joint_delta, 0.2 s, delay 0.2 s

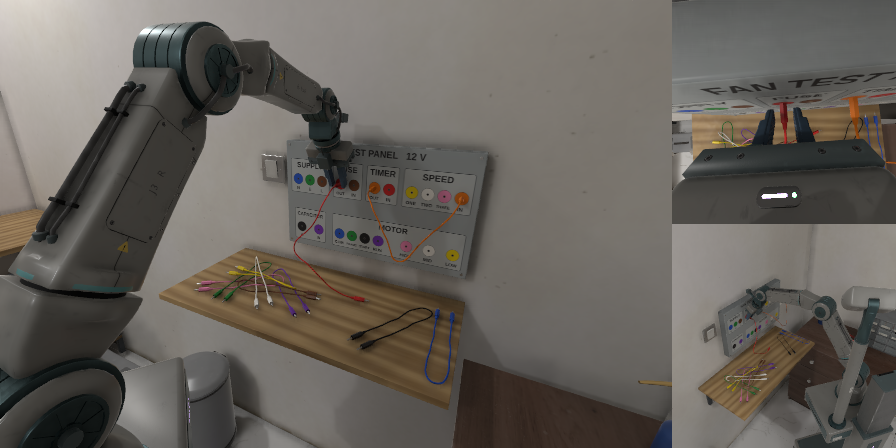R joints -38 31 4 70 -4 49 4, 592 439 309, 39 31 -87, 62 -79 0, 26. Torso joints 555. Base. Camera 212 -313 487, 42 84 -34, 90 -44 2

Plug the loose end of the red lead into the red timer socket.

R501488500517500489500500 B500500500
